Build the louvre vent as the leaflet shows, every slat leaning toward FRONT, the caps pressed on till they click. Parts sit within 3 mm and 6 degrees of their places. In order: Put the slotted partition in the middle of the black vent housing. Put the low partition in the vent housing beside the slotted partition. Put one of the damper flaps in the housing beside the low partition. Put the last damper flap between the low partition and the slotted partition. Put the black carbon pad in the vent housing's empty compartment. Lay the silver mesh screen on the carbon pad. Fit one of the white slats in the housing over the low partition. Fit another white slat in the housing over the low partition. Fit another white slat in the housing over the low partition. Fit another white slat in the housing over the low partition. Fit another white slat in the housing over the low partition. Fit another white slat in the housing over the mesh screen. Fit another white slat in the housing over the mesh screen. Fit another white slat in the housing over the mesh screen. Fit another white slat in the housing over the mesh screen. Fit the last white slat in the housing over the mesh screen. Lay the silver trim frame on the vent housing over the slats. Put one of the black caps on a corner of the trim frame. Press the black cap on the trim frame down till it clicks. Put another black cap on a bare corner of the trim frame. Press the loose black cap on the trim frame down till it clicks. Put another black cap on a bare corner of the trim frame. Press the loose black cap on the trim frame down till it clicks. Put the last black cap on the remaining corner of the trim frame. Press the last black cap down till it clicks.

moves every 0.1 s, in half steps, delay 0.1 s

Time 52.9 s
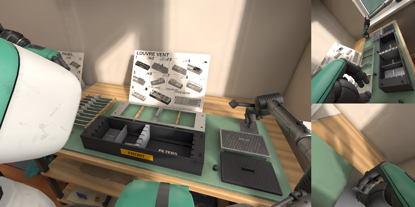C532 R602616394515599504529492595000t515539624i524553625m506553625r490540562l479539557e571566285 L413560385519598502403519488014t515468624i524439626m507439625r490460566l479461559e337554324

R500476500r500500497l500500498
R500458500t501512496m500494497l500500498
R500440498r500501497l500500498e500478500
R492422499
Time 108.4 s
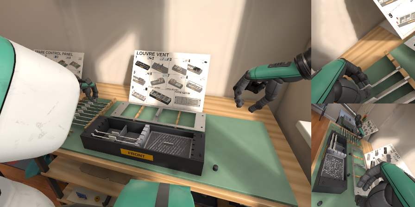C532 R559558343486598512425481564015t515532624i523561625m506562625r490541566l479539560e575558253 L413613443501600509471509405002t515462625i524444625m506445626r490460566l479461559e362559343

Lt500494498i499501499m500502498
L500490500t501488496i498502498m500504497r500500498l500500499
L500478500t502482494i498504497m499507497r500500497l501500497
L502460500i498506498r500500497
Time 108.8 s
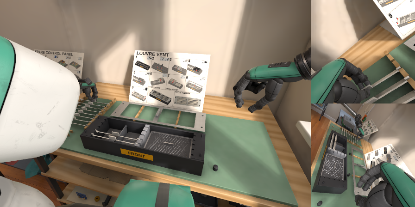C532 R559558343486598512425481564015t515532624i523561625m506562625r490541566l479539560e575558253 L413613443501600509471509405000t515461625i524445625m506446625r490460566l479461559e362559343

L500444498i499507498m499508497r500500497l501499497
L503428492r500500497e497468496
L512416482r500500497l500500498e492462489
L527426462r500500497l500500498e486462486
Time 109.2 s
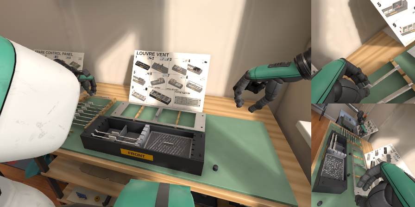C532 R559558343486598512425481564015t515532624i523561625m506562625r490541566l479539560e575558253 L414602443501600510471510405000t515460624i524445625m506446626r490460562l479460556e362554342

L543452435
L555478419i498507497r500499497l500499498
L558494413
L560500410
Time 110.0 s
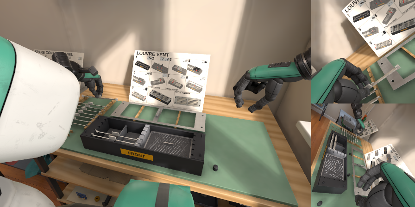C532 R559558343486598512425481564015t515532624i523561625m506562625r490541566l479539560e575558253 L434590411502599511471511405000t515460624i523445625m506446626r490459557l478458551e354546336

L560502410498500500500
L560502412
L560500412e527480508
L558502415e536474511
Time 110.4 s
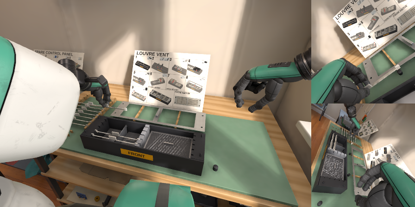C532 R559558343486598512425481564015t515532624i523561625m506562625r490541566l479539560e575558253 L447590392502599511471511405000t515460624i523445625m506446626r490458556l478458551e357543337

L555502419500498500500
L550502428t501485494r500499499
L542508439
L530516457
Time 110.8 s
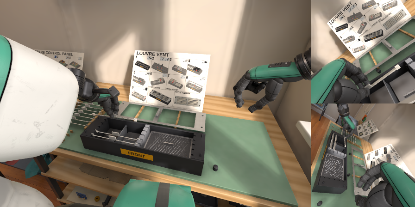C532 R559558343486598512425481564015t515532624i523561625m506562625r490541566l479539560e575558253 L459590375503599512472512405000t515460624i523445625m506446626r490458556l478458551e365539340

L517524475
L507522491
hold
hold
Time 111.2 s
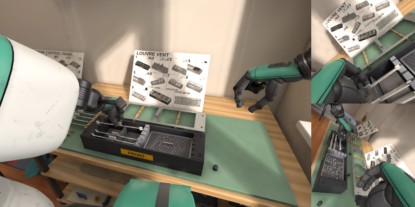C532 R559558343486598512425481564015t515532624i523561625m506562625r490541566l479539560e575558253 L463594369503599512472512405000t515460624i523445625m506446626r490457556l478458551e369540342

hold
L498502498500506502500
L498506498500510502500
L498508500
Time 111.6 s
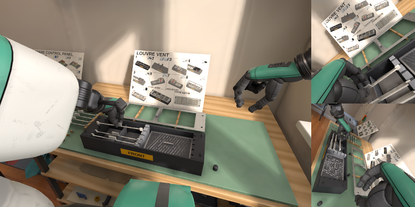C532 R559558343486598512425481564015t515532624i523561625m506562625r490541566l479539560e575558253 L463595369502599511470512405000t515460624i523445625m506446626r490457556l478458551e369540342

L498506500
L500506500500502500500
L500508500
hold
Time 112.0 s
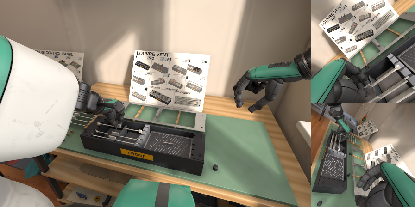C532 R559558343486598512425481564015t515532624i523561625m506562625r490541566l479539560e575558253 L463597369502599511467511406000t515460624i523445625m506446626r490457556l478458551e368541342

hold
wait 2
L500500498500498500500t500485495
L500504498
L502506498
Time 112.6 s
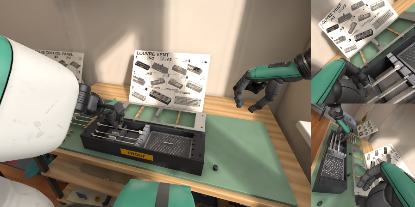C532 R559558343486598512425481564015t515532624i523561625m506562625r490541566l479539560e575558253 L463597369502599511467511406000t515460624i523446625m506446626r490457556l478458551e368541342

L500508500
L500512500
L500514500e502502502
L500514500e502496500
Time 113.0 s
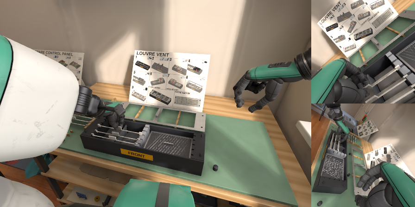C532 R559558343486598512425481564015t515532624i523561625m506562625r490541566l479539560e575558253 L463599368502599511468511406000t514460625i523446625m506446626r490457556l478458551e369542343

L500508500e500498500
hold
hold
hold
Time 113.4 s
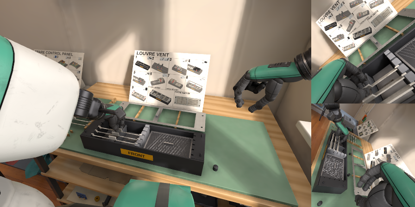C532 R559558343486598512425481564015t515532624i523561625m506562625r490541566l479539560e575558253 L463601368502599511468511406000t514460625i523446625m506446626r490457556l478458551e369542343

L500500500t501489496i499505498m500506497
Lt500496499i500502499m500502499
Lt500501500i500499500m500499500
Lt500501500i500499500
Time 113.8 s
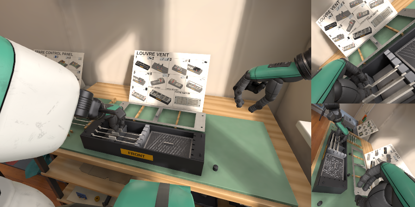C532 R559558343486598512425481564015t515532624i523561625m506562625r490541566l479539560e575558253 L463601368502599511468511406001t514461625i524445625m506446626r490457556l478458551e369542343

Lt500502500i500498500m500498500
Lt500502500i500497500m500497500
Lt500505500i500495500m500495500r500501501l500501501
Li500497500r500501502
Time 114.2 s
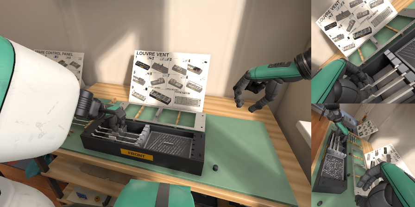C532 R559558343486598512425481564015t515532624i523561625m506562625r490541566l479539560e575558253 L463601368502599511468511406006t514463625i524442625m506443626r490457556l478458551e369542343

Lt500504499i500499500r500502506l500501504
Lr500501504l501503505
L498498498t501504500m500500499l501502506
L500486498t501505501r500502503
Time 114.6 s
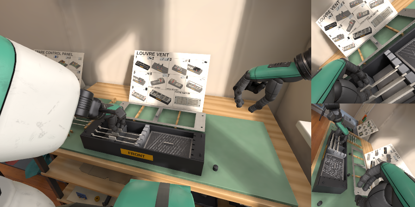C532 R559558343486598512425481564015t515532624i523561625m506562625r490541566l479539560e575558253 L463601369502599511468511406009t515464623i524440625m506440626r490459561l478461555e369542343

L498470500r500502503l500499503
L488460512t500504501r500501503l500500502
L474460530t499500500
L458470555t499498500r500499501
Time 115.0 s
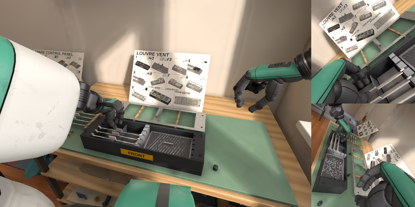C532 R559558343486598512425481564015t515532624i523561625m506562625r490541566l479539560e575558253 L461595370502599511468511406013t515468624i524440625m506440625r490461564l478461559e367540342

L444486573r500499501
L435496582498498500500r500499501e455516482
L434498585r500500501e459510482
L434498587r500500501e465512483
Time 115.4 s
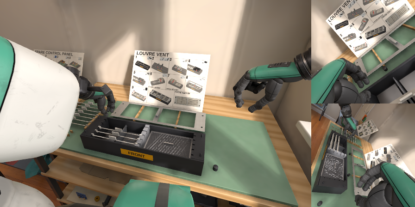C532 R559558343486598512425481564015t515532624i523561625m506562625r490541566l479539560e575558253 L449593386501599510468510406011t515466624i524440625m506440625r490460565l478461559e358543338

L434498587e472514486
L434498585500498498500e478512489
L434496585
L434500585
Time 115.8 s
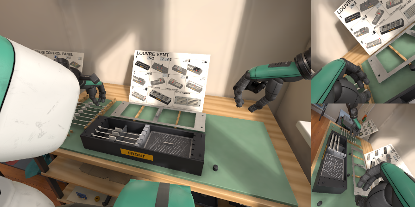C532 R559558343486598512425481564015t515532624i523561625m506562625r490541566l479539560e575558253 L435592405502600510469510405011t515466624i524440625m506440625r490460566l478461559e352545335

L434498585
L434496585502498500500
L435500582
L441512577500498500500
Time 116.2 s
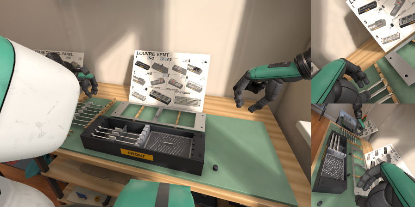C532 R559558343486598512425481564015t515532624i523561625m506562625r490541566l479539560e575558253 L421593423502600509470509405011t515466624i524440625m506440625r490460566l478461559e352548335

L449526568e518512513
L466542545e514514512
L481552525502498500500e505522507
L493550509e500516502
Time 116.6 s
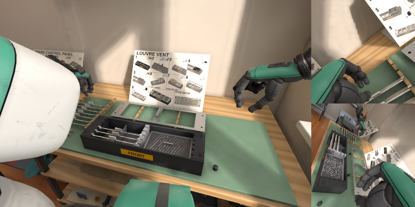C532 R559558343486598512425481564015t515532624i523561625m506562625r490541566l479539560e575558253 L412600436501600508470508405011t515466624i524440625m506440625r490460566l478461559e355551338

L498538502e500512502
L500518500
L500508498
hold
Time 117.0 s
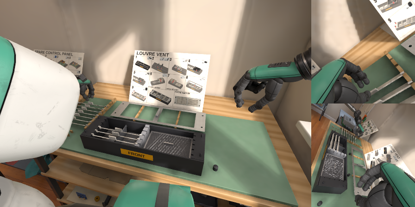C532 R559558343486598512425481564015t515532624i523561625m506562625r490541566l479539560e575558253 L411607437501600509471509405011t515466624i524440625m506440625r490460566l478461559e356554339

hold
L500510500
L502520500
L502526500
L500526500
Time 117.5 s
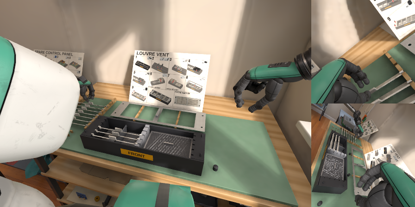C532 R559558343486598512425481564015t515532624i523561625m506562625r490541566l479539560e575558253 L411609436502600509471509405011t515466624i524440625m506440625r490460566l478461559e356555339

L500522500
L500512500
hold
L498502500
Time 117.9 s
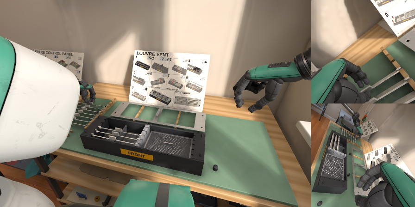C532 R559558343486598512425481564015t515532624i523561625m506562625r490541566l479539560e575558253 L412613437502600509471509405011t515466624i524440625m506440625r490460566l478461559e356557339

hold
L500500500
Lt500498500i500502500m500502500
Lt500495500i500504500m500504500
Li500504500
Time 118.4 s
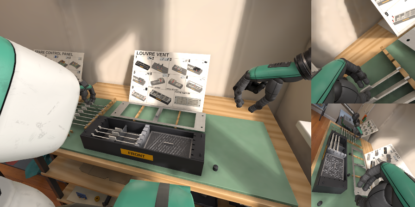C532 R559558343486598512425481564015t515532624i523561625m506562625r490541566l479539560e575558253 L411614437502600509471509405011t515466624i524441625m506440625r490460566l478461559e356557339

Lt500495500i500505500m500504500
Lt500496500i500505500m500504500
Lt500501500m500504500
Lt500498499i500501499m501500500
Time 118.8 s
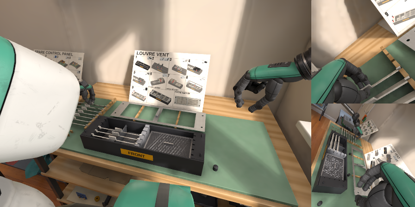C532 R559558343486598512425481564015t515532624i523561625m506562625r490541566l479539560e575558253 L411613437502600509471509405002t515462625i524445626m506445625r490460566l478461559e356557339

Lt501491497i499503499m500501499r500500499l501499499
Lt502485495i499504498m500503498r500500497l501499498
Lt502483494i498507497m499506497l501500497
Lt501485495i498508497r500500497l501500497
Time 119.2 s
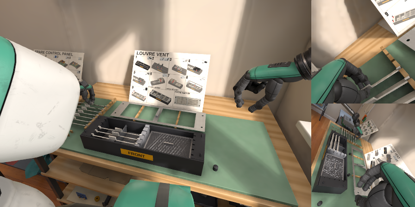C532 R559558343486598512425481564015t515532624i523561625m506562625r490541566l479539560e575558253 L411613437502600509471509405000t515461624i524446626m506445625r490460565l479461558e356557339

L500498500r500500497
L500494500r500500497l500500498
L500482500t502486495r500500497l500500498
L500468498
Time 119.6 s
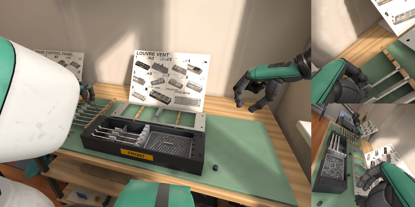C532 R559558343486598512425481564015t515532624i523561625m506562625r490541566l479539560e575558253 L411613437502600509471509405000t515460624i524446626m506445625r490460561l479461555e356557339

L500450498r500499497l500499498
L501434496
L512420486e497464490
L526416470r500499499l500499498
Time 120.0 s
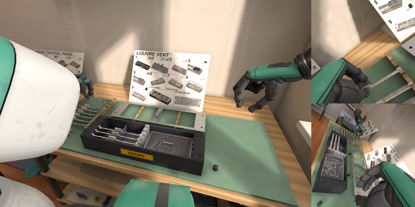C532 R559558343486598512425481564015t515532624i523561625m506562625r490541566l479539560e575558253 L411603436502600509471509405000t515460624i524446626m506445625r490460558l479460553e355554339

L545438447
L560470428500502500500
L571490419r499499499l500499500
L573500417e497484494
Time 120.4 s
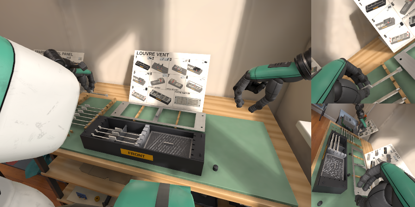C532 R559558343486598512425481564015t515532624i523561625m506562625r490541566l479539560e575558253 L420590426502599510471510405000t515460624i524446626m506445625r490459557l478459551e353548336

L573502417e504480497
L573502417
L573500417
L573500417500500500500
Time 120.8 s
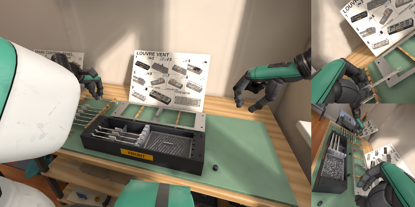C532 R559558343486598512425481564015t515532624i523561625m506562625r490541566l479539560e575559253 L436590408502599510470511405000t515460624i524446626m506445625r490458556l478458551e354544336

L573500417
L571500419e537482515
L567502421e542476514
L564502426
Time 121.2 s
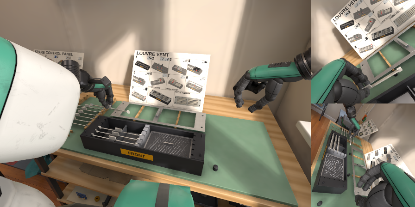C532 R559558343486598512425481564015t515532624i523561625m506562625r490541566l479539560e575559253 L451590390503599511471511405000t515460624i524446626m506445625r490458556l478458551e360541338

L555506435
L545510449
L528520468
L514526484
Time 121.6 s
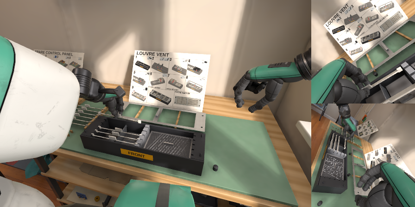C532 R559558343486598512425481564015t515532624i523561625m506562625r490541566l479539560e575558253 L463591376503599511470511405000t515460624i524446626m506445625r490458556l478458551e369538341

L503518495
L500506498
hold
hold
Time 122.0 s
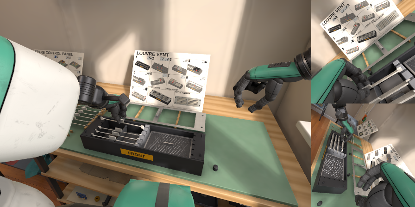C532 R559558343486598512425481564015t515532624i523561625m506562625r490541566l479539560e575558253 L465595374503599511470511405000t515460624i524446626m506445625r490458556l478458551e370540342

L500506500502498500500
L498512500504494497500
L498512500
L498508500502498498500
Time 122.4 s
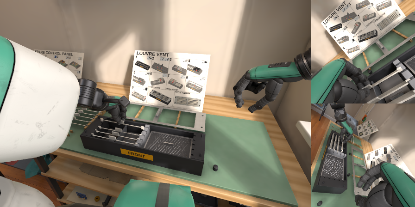C532 R559558343486598512425481564015t515532624i523561625m506562625r490541566l479539560e575558253 L465597374504599512473513405000t515460624i524446626m506445625r490458556l478458551e371540343

hold
hold
hold
L500502500
L500506500
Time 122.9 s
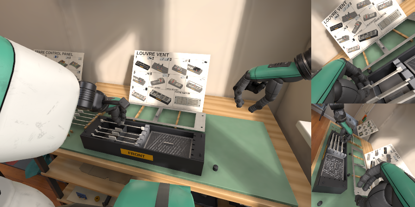C532 R559558343486598512425481564015t515532624i523561625m506562625r490541566l479539560e575558253 L465597374504599513473513405000t515460624i524446626m506445625r490458556l478458551e370541343

L500512498
L500514498
L500514500
L500514500e504502501
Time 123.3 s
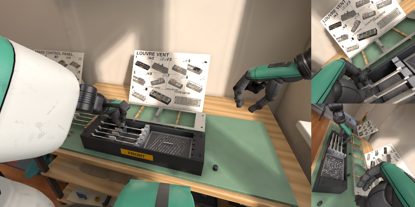C532 R559558343486598512425481564015t515532624i523561625m506562625r490541566l479539560e575558253 L465600374504599513473513405000t515460624i524446626m506445625r490458556l478458551e371542343

L500508500e502496500
hold
hold
hold
